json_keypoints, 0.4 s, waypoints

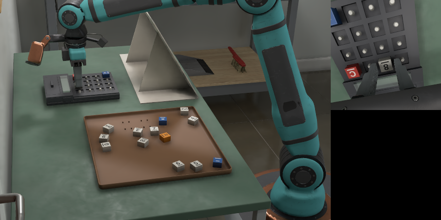R 747 -269 49, 0 0 -100, -4 100 0, 32. Base. Camera 821 1364 791, -19 -86 -46, -98 21 2
{"arm": {"points": [747.2, -268.5, 169.1, 748.0, -294.5, 49.1, 745.9, -242.6, 49.1]}, "base": [0.0, 0.0, 0.000]}

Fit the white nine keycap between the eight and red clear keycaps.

{"arm": {"points": [746.5, -264.0, 188.0, 747.1, -289.4, 68.0, 745.0, -238.5, 68.0]}}
